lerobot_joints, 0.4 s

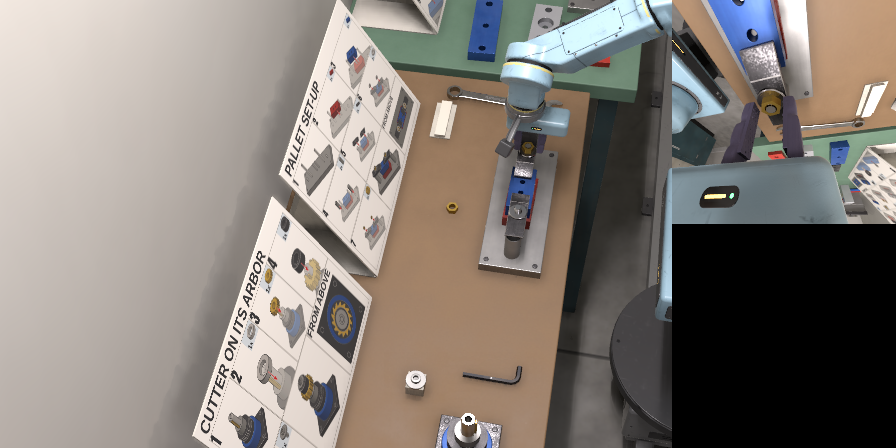R joints -4 12 7 110 -20 68 85, 474 75 111, 0 0 -100, 100 -3 0, 29. Torso joints 444. Base. Camera 419 1350 1617, 19 -56 -81, -97 -22 -7
{"j1.pos": -4.2, "j2.pos": 12.5, "j3.pos": 7.1, "j4.pos": 109.8, "j5.pos": -20.2, "j6.pos": 67.5, "j7.pos": 85.4, "grip.pos": 41, "t1.pos": 444.2, "forward.pos": 0.0, "left.pos": 0.0, "turn_left.pos": 0.0}

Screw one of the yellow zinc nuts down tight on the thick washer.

{"j1.pos": 0.1, "j2.pos": 12.6, "j3.pos": 14.0, "j4.pos": 110.0, "j5.pos": -22.3, "j6.pos": 68.0, "j7.pos": 39.8, "grip.pos": 41, "t1.pos": 444.3, "forward.pos": 0.0, "left.pos": 0.2, "turn_left.pos": 0.0}
